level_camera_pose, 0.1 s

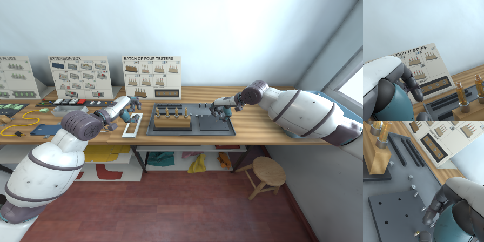R 217 497 522, -1 100 1, -64 -1 77, 4, tips 24 41 133, 26 76 136, 9 55 92. L -218 411 471, 40 80 45, -7 51 -85, 10, tips 24 -36 133, 26 -80 135, 9 -54 92. Base. Head 0 45. Camera 545, 0 71 71, 100 0 0
R554624381499600501436499577004t500500500i500500500m500500500 L445603368540580545493551415010t500500500i500500500m500500500 B500500500 E500500

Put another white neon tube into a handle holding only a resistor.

R554627380499600501436499577004 Lm499500500
